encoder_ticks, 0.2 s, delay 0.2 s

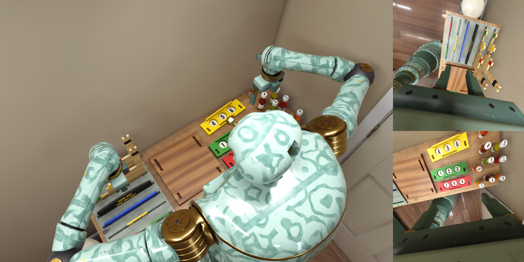R joints 62 72 -59 125 124 -118 90, 348 -330 1161, 0 1 -100, -1 -100 -1, 104. L joints 58 70 -56 127 124 -121 5, 343 311 1159, 1 -1 -100, 100 0 1, 36. Torso joints 505. Base. Camera -114 298 2168, 41 -27 -87, -56 -83 -1
2750,2871,1371,3467,3461,702,3074,104,2710,2840,1413,3495,3462,668,2106,36,505,0,0,2048

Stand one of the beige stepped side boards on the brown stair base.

2775,2885,1365,3483,3475,701,3081,104,2742,2853,1399,3510,3474,673,2112,36,459,0,0,2048
